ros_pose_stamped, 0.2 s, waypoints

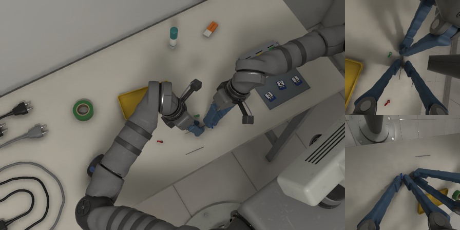R 383 -54 17, 5 37 -93, 10 92 37, 6. L 390 -2 21, -27 -38 -89, -96 9 25, 13. Camera 38 414 1388, 29 -26 -92, -59 -80 4
right_pose: {position: {x: 0.3828, y: -0.0542, z: 0.0173}, orientation: {x: 0.053, y: 0.980, z: 0.190, w: 0.013}}
right_gripper: {position: 0.0064}
left_pose: {position: {x: 0.3897, y: -0.0022, z: 0.0210}, orientation: {x: 0.674, y: -0.700, z: 0.044, w: 0.234}}
left_gripper: {position: 0.0130}

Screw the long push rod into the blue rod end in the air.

right_pose: {position: {x: 0.3824, y: -0.0547, z: 0.0136}, orientation: {x: 0.054, y: 0.980, z: 0.189, w: 0.012}}
right_gripper: {position: 0.0000}
left_pose: {position: {x: 0.3894, y: -0.0025, z: 0.0201}, orientation: {x: 0.673, y: -0.700, z: 0.045, w: 0.234}}
